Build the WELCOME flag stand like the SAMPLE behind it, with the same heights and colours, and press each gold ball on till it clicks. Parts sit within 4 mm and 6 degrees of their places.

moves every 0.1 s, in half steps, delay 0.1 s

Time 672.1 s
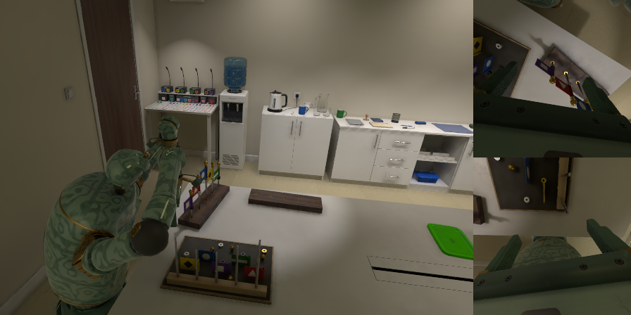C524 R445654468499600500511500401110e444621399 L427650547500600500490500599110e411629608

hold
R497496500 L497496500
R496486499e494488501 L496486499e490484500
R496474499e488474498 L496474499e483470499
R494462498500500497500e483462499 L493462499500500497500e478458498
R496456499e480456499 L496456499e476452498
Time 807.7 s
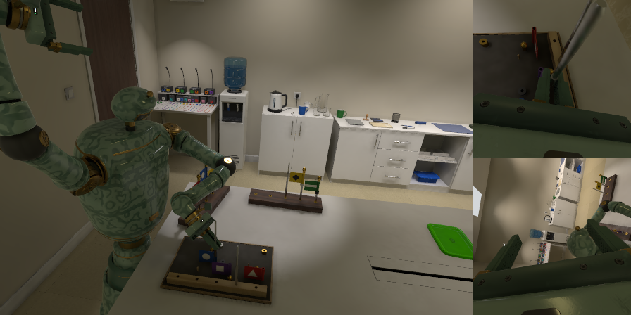C524 R399503454563521575528583453110e374563410 L486689470568565466455500411009e488641547

L595502580501460498500
L592504581500460500500e516492550
L588506582500460500500
L585508585500460500500
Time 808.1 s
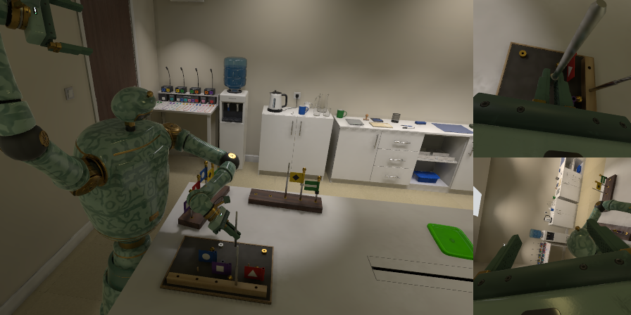C524 R399503454563521575528583453110e374563410 L506689487575565486482500402009e493641558

L580508589500460500500
L573506591500460500500
L566506593501462498500
L561508596501462498500
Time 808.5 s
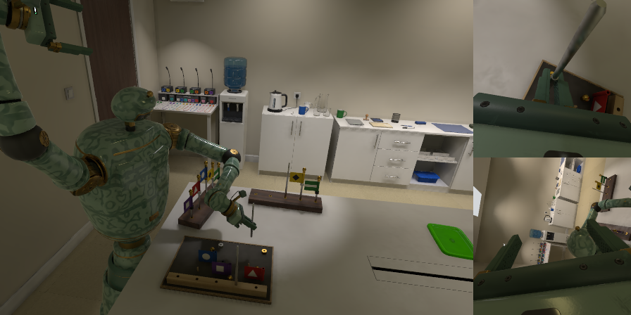C524 R399503454563521575528583453110e374563410 L523691505576565509511500401009e495640569

L555506600500460500500e503492544
L548506602500460500500e503490544
L543506602500460500500
L534508606500460500500
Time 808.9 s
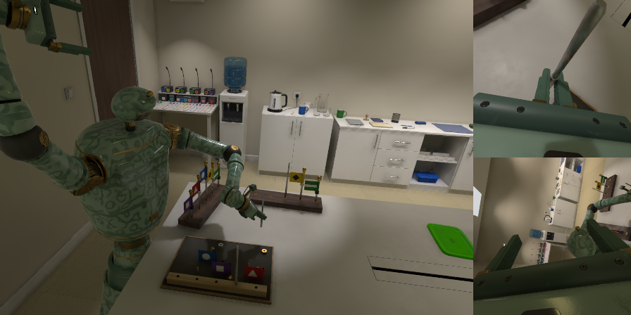C524 R399503454563521575528583453110e374563410 L534693527570564530539500408009e495639579

L529506609500460500500
L524506613500462500500
L518506613500462500500
L511506615501460498500
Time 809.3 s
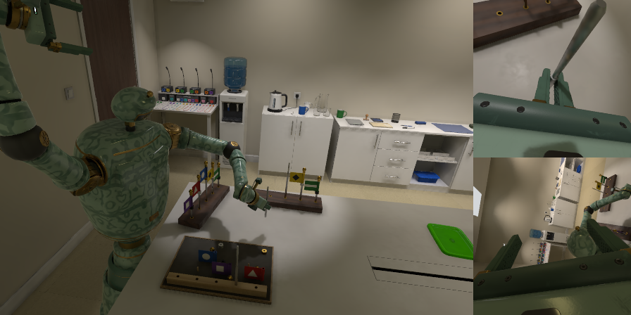C524 R399503454563521575528583453110e374563410 L541694550559565548564500423009e494638590

L506506616500460500500
L504508618500460500500
L503508616500462500500
L500508617502462501500
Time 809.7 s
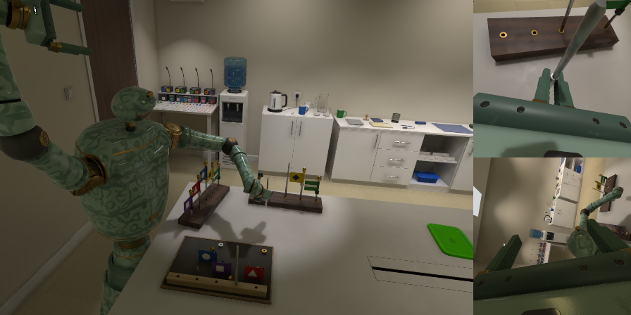C524 R399503454563521575528583453110e374563410 L543696575543565563583500445009e492637601

L497508617500464500500e484486544
L494508614500466500500
L491510612500466500500
L486510589500474500500
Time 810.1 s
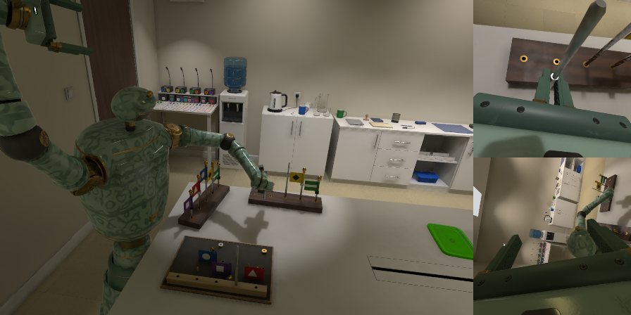C524 R399503454563521575528583453110e374563410 L542698599524565572595500468009e488635611

L485510565500484500500
L489504535
hold
hold
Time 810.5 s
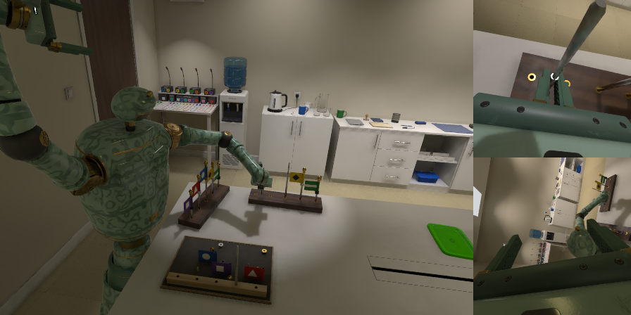C524 R399503454563521575528583453110e374563410 L540700611517565574598500478009e485634617

hold
hold
L487504513
L474510525
L465516533
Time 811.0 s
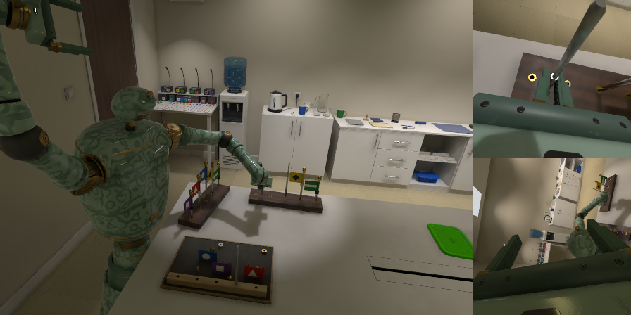C524 R399503454563521575528583453110e374563410 L539700612517565574598500478009e484634618

L464516535500498500500
L474510525
L487506513
L496506505
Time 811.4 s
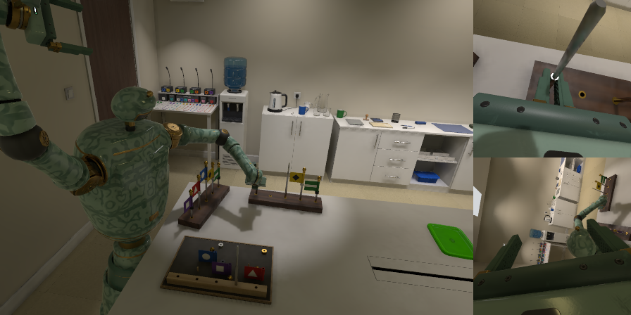C524 R399503454563521575528583453110e374563410 L532703618516565575598500479009e480633624

L499508502
L500510500
L500510500
hold
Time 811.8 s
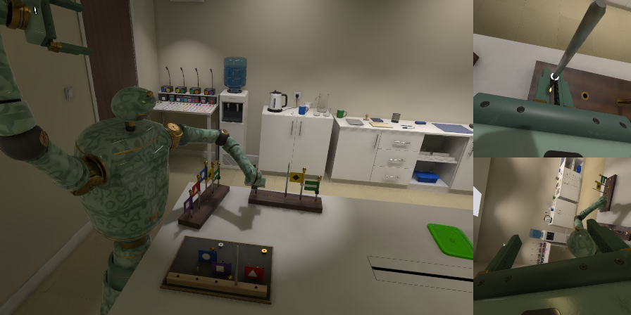C524 R399503454563521575528583453110e374563410 L532705619516565575598500479009e480634624

hold
hold
L500512500
L500526500
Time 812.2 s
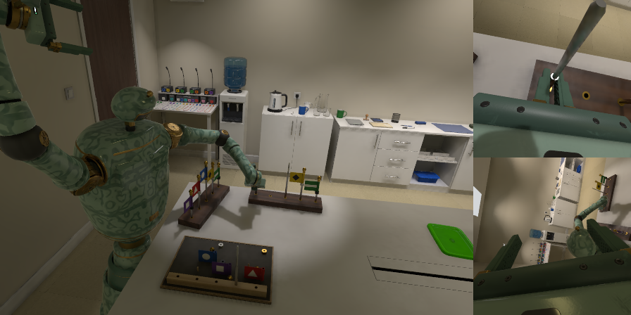C524 R399503454563521575528583453110e374563410 L532706619516565575598500479009e480634623

L500526500
L498518499
L498508499
hold
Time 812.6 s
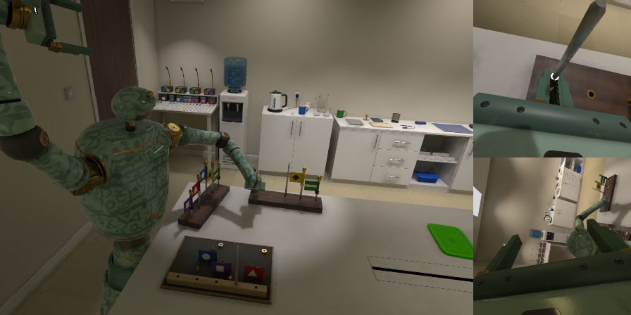C524 R399503454563521575528583453110e374563410 L532711619516564575598500479009e481636622

hold
hold
L500500500500500500528
hold
hold
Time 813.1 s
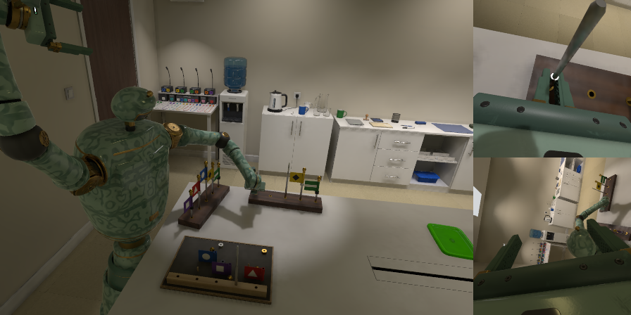C524 R399503454563521575528583453110e374563410 L532711619516564575598500479023e481637621

hold
hold
hold
hold
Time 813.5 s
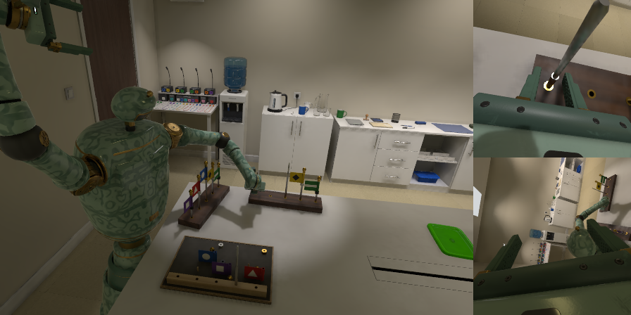C524 R399503454563521575528583453110e374563410 L532711619516564575598500479037e481637621

L497480472500502500500
L497460443497506500500
L504450420496510502500
L510452410495512503500
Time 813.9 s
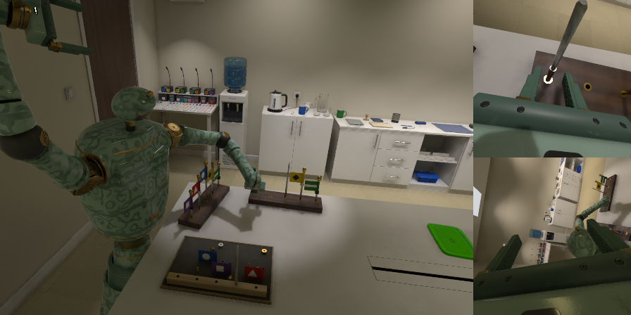C524 R399503454563521575528583452110e374563410 L532707613518565574597500477037e482636621

L519456402492516504500e529488462
L524462401492520504500
L529466402491522505500
L531468399491524505500
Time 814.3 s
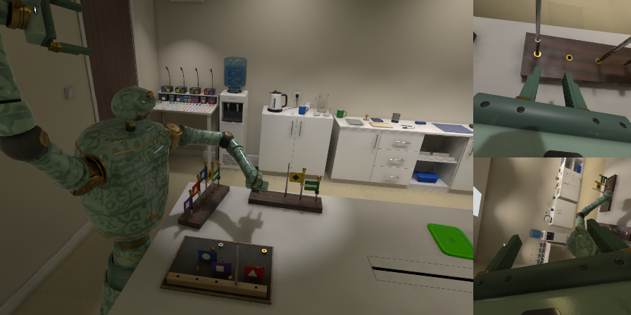C524 R399503454563521575528583453110e374563410 L535698593524569568594501466037e487634613

L531472396491526505500
L528476396489526507500
L522484394488528505500
L516490392488528505500
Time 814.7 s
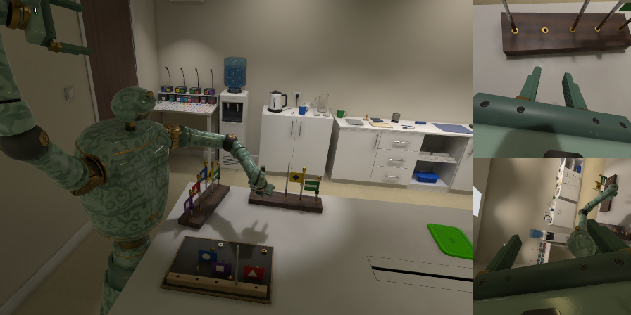C524 R399503454563521575528583453110e374563410 L542692571532575558586502449037e492633602

L508498390489528507500
L501504389490528510500
L491512391490528510500
L485518392491528508500
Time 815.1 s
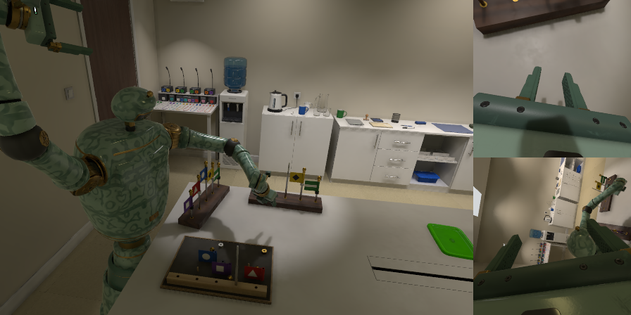C524 R399503454563521575528583453110e374563410 L543692548538581544574502432037e495635589

L477526396491528508500
L471532396491526508500
L469536399492526509500
L469540402492526509500
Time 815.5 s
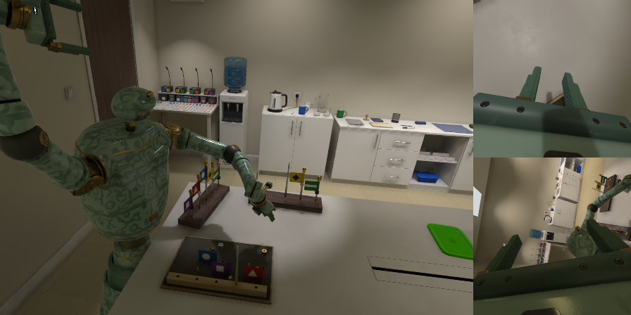C524 R399503454563521575528583452110e374563410 L539697525540586531559502419037e495639576

L469546405492524509500
L472550412491522508500
L481548435492518506500
L492542462495512503500
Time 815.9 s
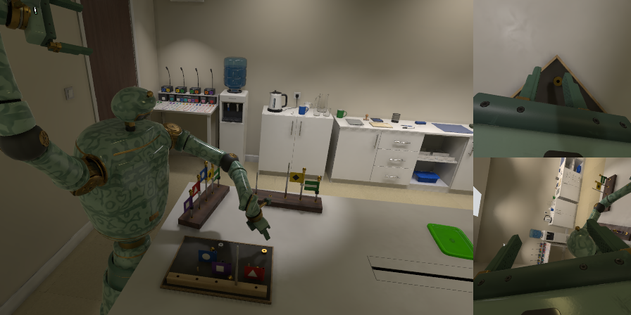C524 R399503454563521575528583452110e374563410 L533706505538590520544501410037e492645563

L498526483499506502500
hold
hold
hold
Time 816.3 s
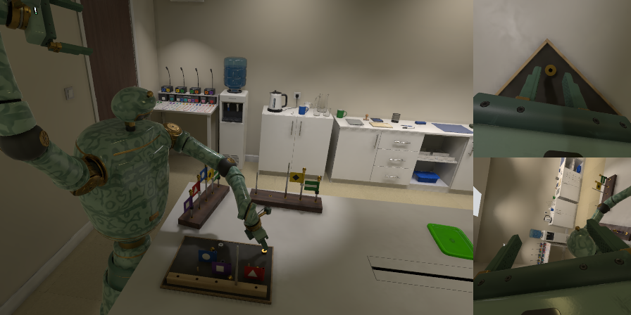C524 R399503454563521575528583453110e374563410 L532712499537591516539501408037e490648558

hold
hold
L505520504
L509542508
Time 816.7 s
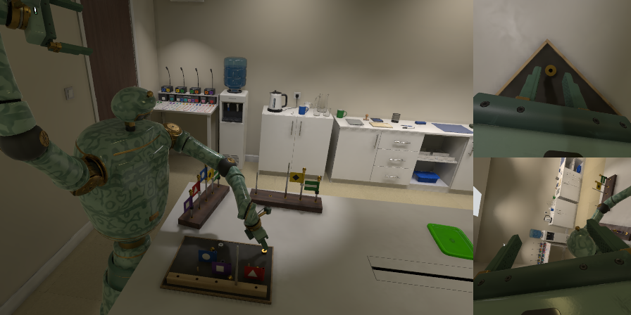C524 R399503454563521575528583453110e374563410 L532713500538591516539500408037e490648558

L511550509
L511540506
L506522502498500499500
hold
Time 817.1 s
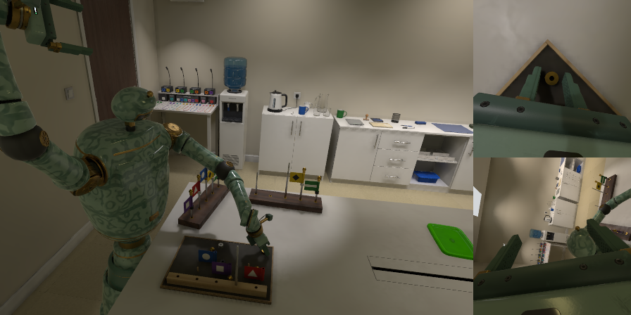C524 R399503454563521575528583453110e374563410 L534722501537591516539501408037e488651557

hold
hold
L500500500500500500463
hold
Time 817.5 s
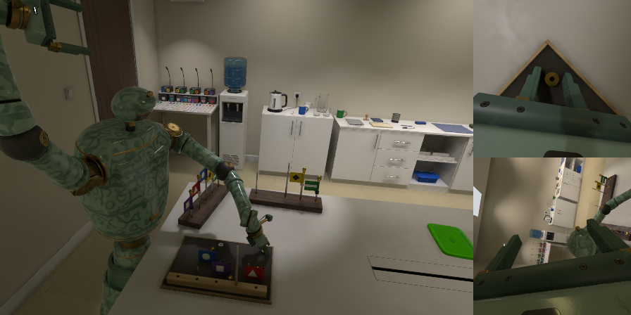C524 R399503454563521575528583453110e374563410 L534722501538591516539500408037e487651557

hold
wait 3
L511472515500504500500
L525444533500506500500
L541436551499510502500e529462563
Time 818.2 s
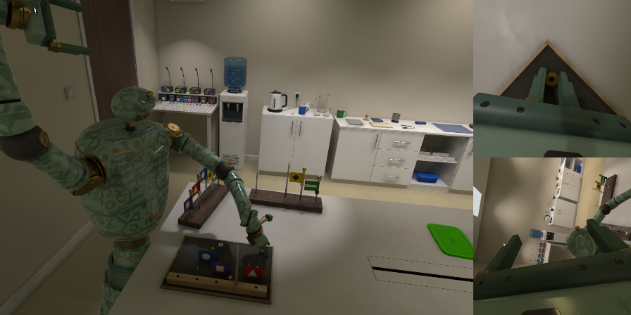C524 R399503454563521575528583453110e374563410 L535721502538591516538500407021e488651558

L552444566500512500500
L558450574500514500500
L561454576500516500500
L560454578500516500500
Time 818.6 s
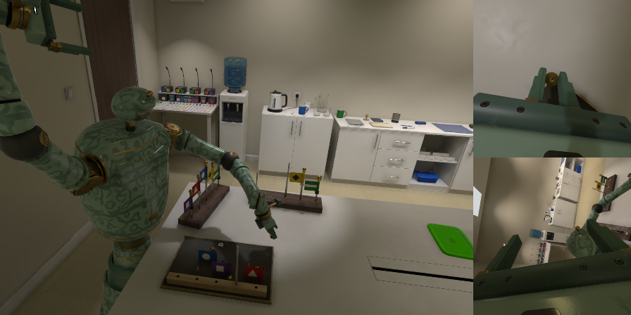C524 R399503454563521575528583453110e374563410 L545709515539591512530500405021e494644572

L553454580500516500500
L545450581500514500500
L539442581500514500500
L532436581500514500500
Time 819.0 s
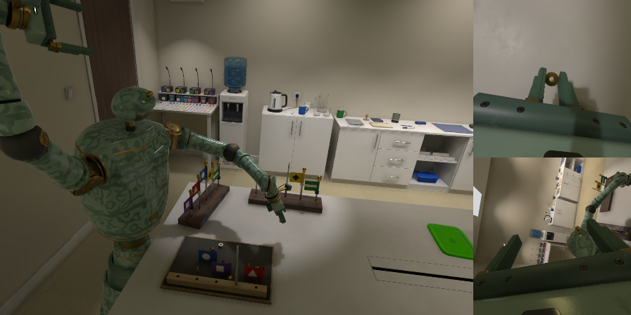C524 R399503454563521575528583453110e374563410 L557699531540591507518500402021e495638587

L522436580500514500500
L516432581501514498500
L509430580500512500500
L503426578500512500500
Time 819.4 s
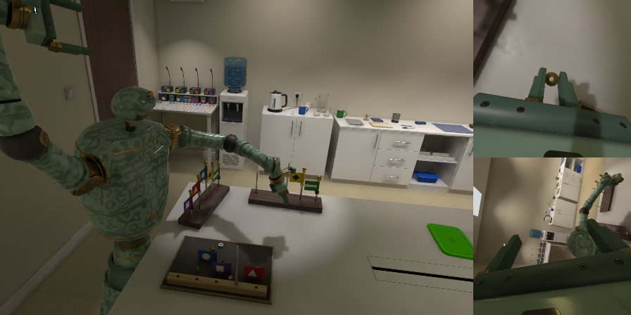C524 R399503454563521575528583453110e374563410 L563685548541591503508500400021e493632601

L501426578500512500500
L498428578502512501500
L498430578502512501500
L498434584500510500500
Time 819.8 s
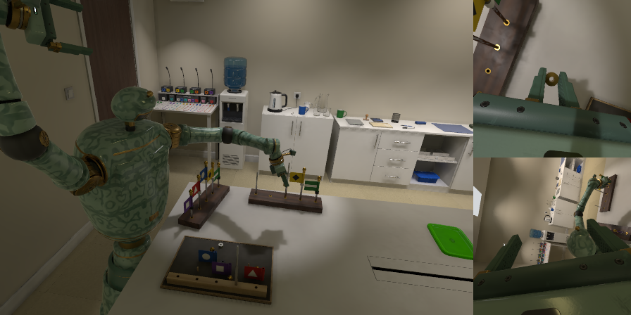C524 R399503454563521575528583453110e374563410 L563670565541591499499500400021e488625615

L502442589500510500500
L507454596500508500500
L511468600500508500500
L516484601500506500500
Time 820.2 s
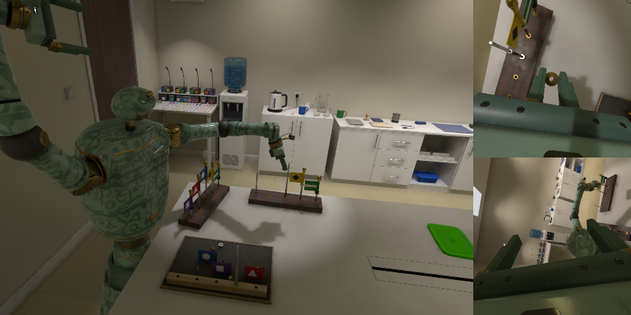C524 R399503454563521575528583453110e374563410 L564658584541591496491500400021e482621625

L518500601500504500500
L518510582
L514512558e494494508
L509508530
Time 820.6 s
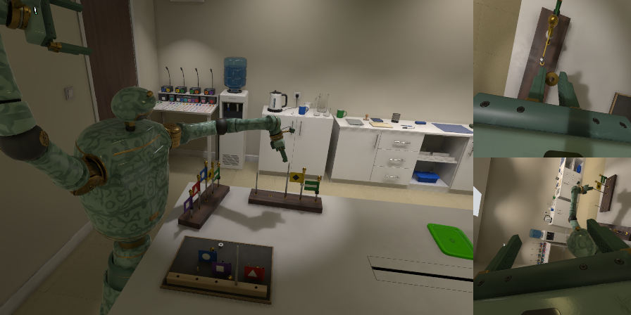C524 R399503454563521575528583453110e374563410 L568657603540591494487499401021e478620629

L503500513501500498500
L500498500
hold
hold
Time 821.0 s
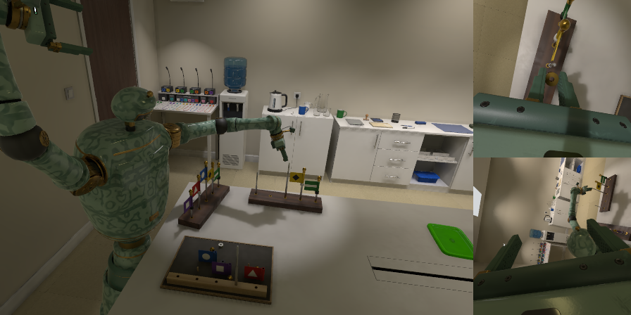C524 R399503454563521575528583453110e374563410 L569658607541591495487500401021e478619630

hold
L498500499
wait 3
L519502495
L536506494
L531506494
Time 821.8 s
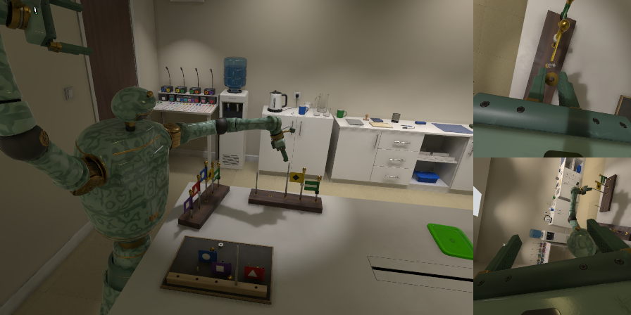C524 R399503454563521575528583453110e374563410 L570658607541591495487500401021e479619628

L515504497
L503504500
L499508502
L500510500
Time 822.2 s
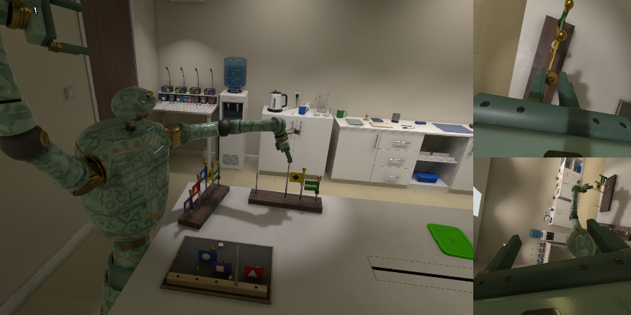C524 R399503454563521575528583453110e374563410 L575660606541591495487500401021e482620624

L500510500
hold
hold
hold
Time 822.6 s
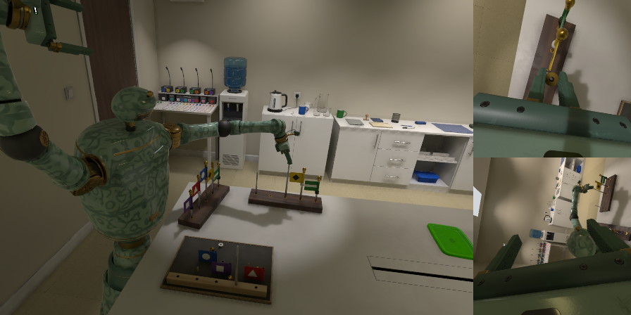C524 R399503454563521575528583453110e374563410 L575662606541591495487500401021e482621624

hold
L490522502500500497500
L485548503498500493500
L489570504498500493500
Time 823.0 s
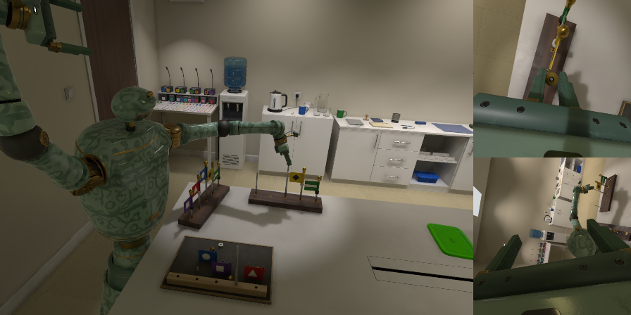C524 R399503454563521575528583453110e374563410 L573665606542591495488500401021e481621625

L499578502
L507570498500500503500
L510552498502500507500
L506526499
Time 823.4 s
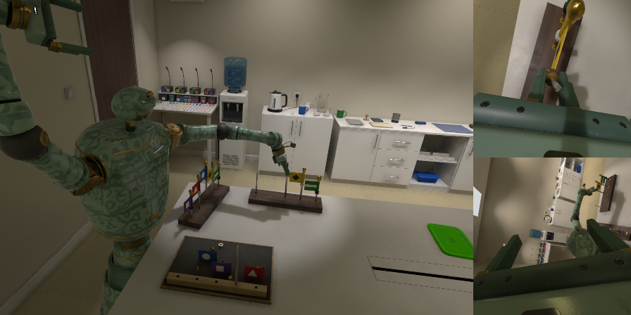C524 R399503454563521575528583452110e374563410 L574680606542590494487500401021e479626627

L500508500
hold
hold
hold
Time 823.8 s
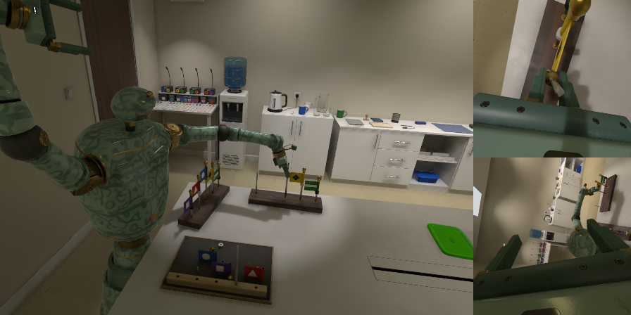C524 R399503454563521575528583453110e374563410 L574682606541591495488500401021e481627625

hold
L500500500500500500516
hold
hold
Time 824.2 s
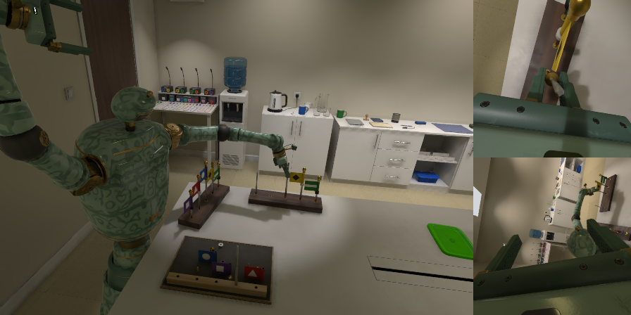C524 R399503454563521575528583453110e374563410 L574682606541591495488500401036e481627625

hold
hold
hold
L500462500
L498426499
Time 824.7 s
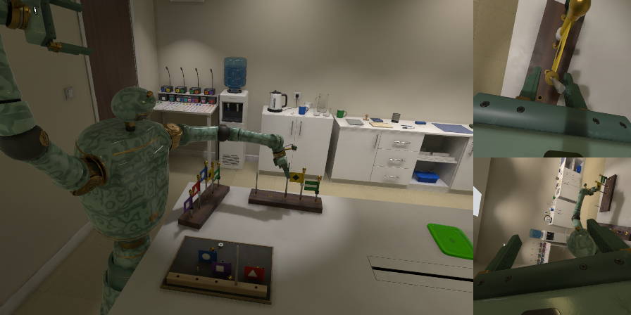C524 R399503454563521575528583453110e374563410 L574682606541591495488500401037e481627625

L496400499
L493394496
L492388494
L491390492e507462495
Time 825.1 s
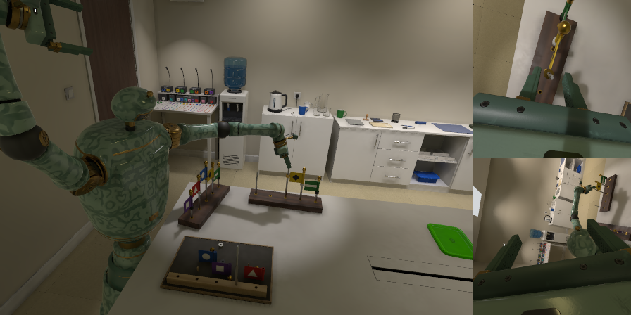C524 R399503454563521575528583453110e374563410 L573664606542591495488500401037e481622626

L486392489
L481392485499500502500
L475394480
L471396476
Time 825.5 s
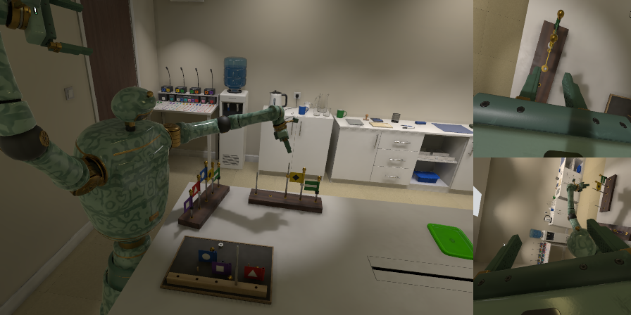C524 R399503454563521575528583453110e374563410 L571641604541591495488500401037e482615624

L461400468502502501500
L454408462500502503500
L441420452500500503500
L432436444500500503500
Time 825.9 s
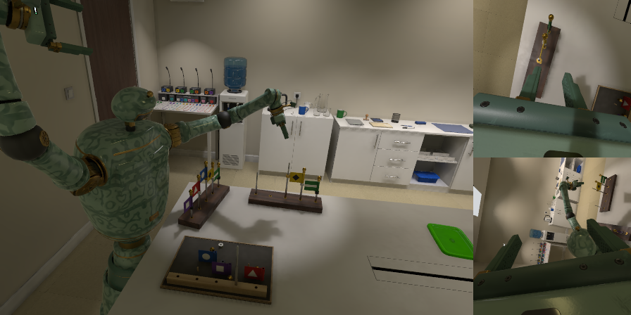C524 R399503454563521575528583453110e374563410 L563619597541591495487500401037e483607622

L423460436
L417480431499500504500
L415498427
L415512427501500506500
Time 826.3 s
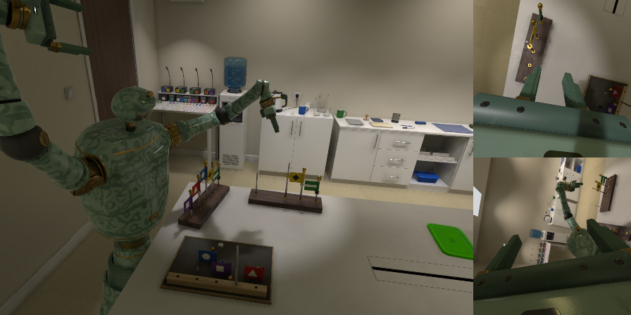C524 R399503454563521575528583453110e374563410 L547610585540591495487501401037e481603624

L416526426
L420532424499502504500
L424540422498502506500
L427546422e506490489
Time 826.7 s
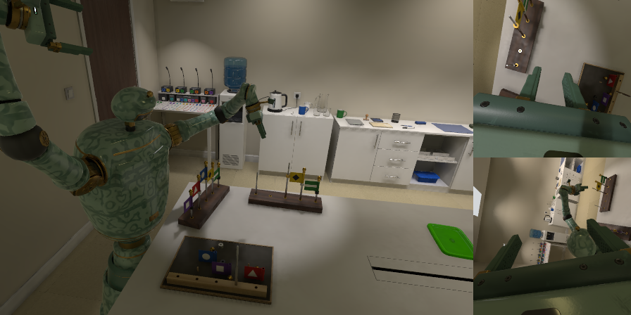C524 R399503454563521575528583453110e374563410 L530613570539592496487501401037e480602626

L430552422501500506500
L434556423
L440562422499502504500
L444564423499502504500
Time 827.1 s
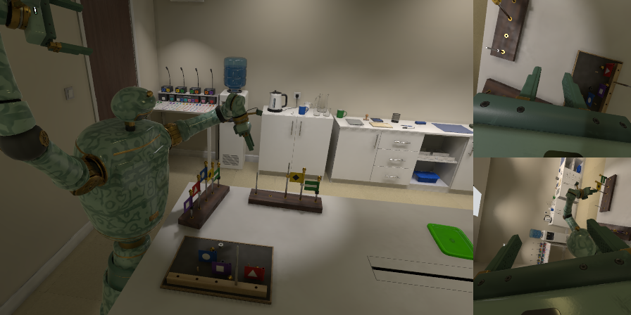C524 R399503454563521575528583452110e374563410 L516624554537593496487501401037e482600622

L446570424
L449570427499500504500
L453572428
L456574428499502504500
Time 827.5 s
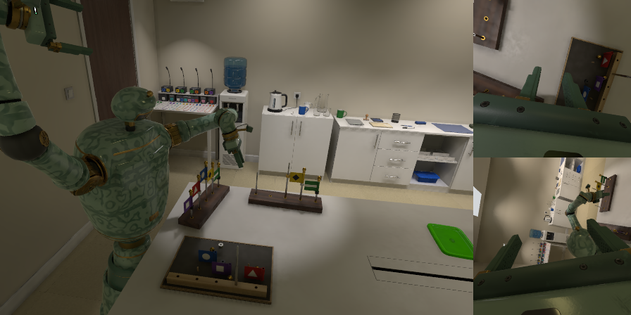C524 R399503454563521575528583452110e374563410 L505638538535593496487501401037e489601611

L460576429
L462578430
L463580431499500502500
L466580431
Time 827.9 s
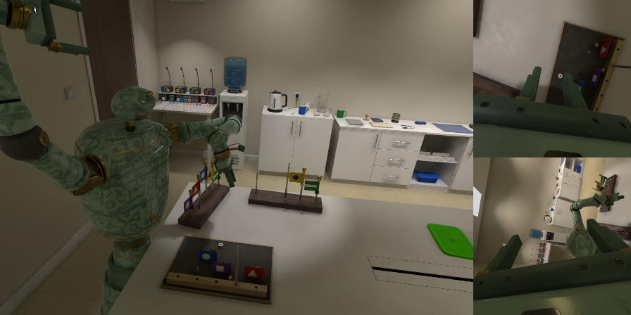C524 R399503454563522575528583452110e374563410 L496654523534594496486501401037e496606595

L468582432
L468582432499502502500
L468582432
L469582431500500503500
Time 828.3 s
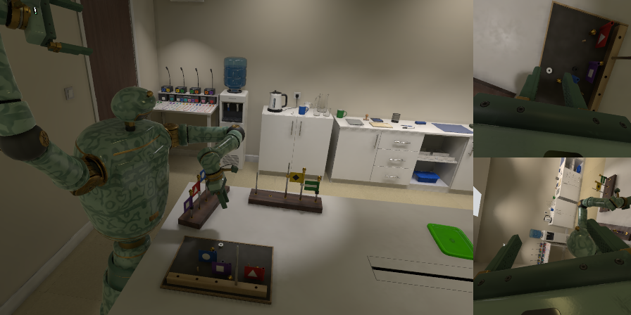C524 R399503454563522575528583452110e374563410 L489671509533594496486501401037e499615578

L469582433e489570429
L471584435499502502500e482574434
L474588437
L477586443499500502500
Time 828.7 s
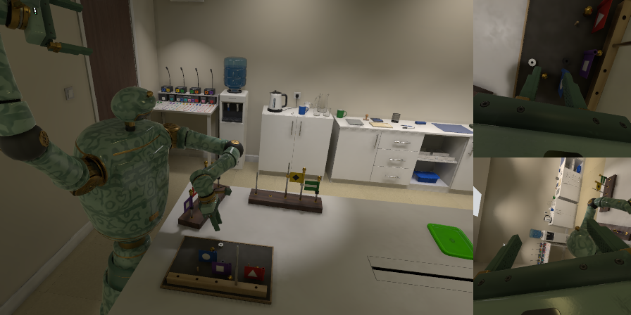C524 R399503454563521575528583453110e374563410 L482688495531595496485501401037e496629562

L483574455
L491556470
L499532486
hold
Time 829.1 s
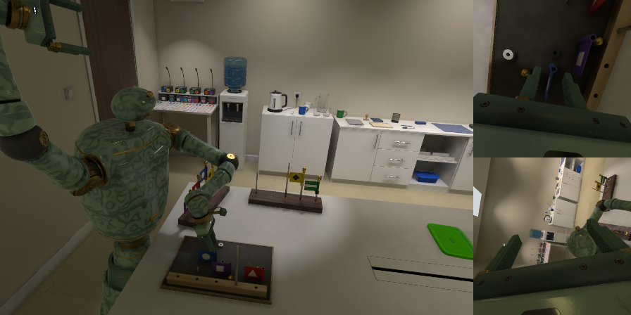C524 R399503454563521575528583453110e374563410 L478704485530595496485501401037e491640552

hold
hold
hold
hold
hold
